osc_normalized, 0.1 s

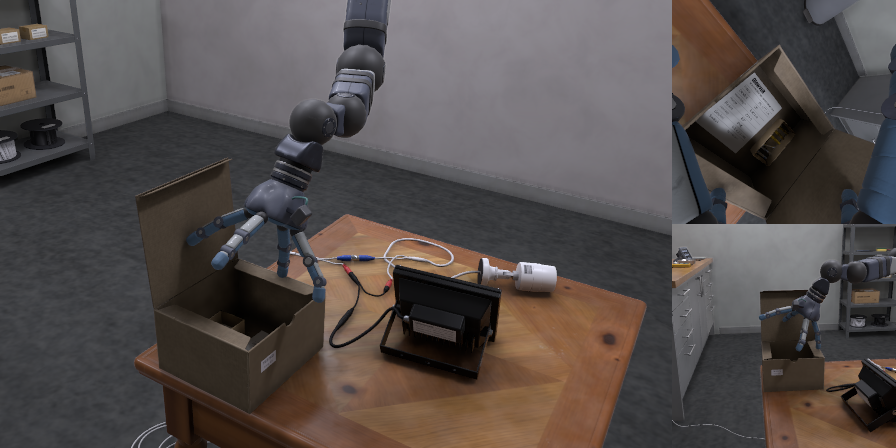R 552 107 169, 52 -8 -85, 8 -99 15, 150, tips 0 -112 127, 115 0 129, 0 114 129, -113 -2 129. Camera 1224 639 678, -78 -45 -44, -52 86 4

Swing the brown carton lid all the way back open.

[0.002, -0.025, 0.000, 0.034, 0.006, -0.037, -1.00, 0.000, 0.000, 0.000, 0.000, 0.000, 0.000, -0.005, 0.001, -0.006, 0.000, 0.000, 0.000]
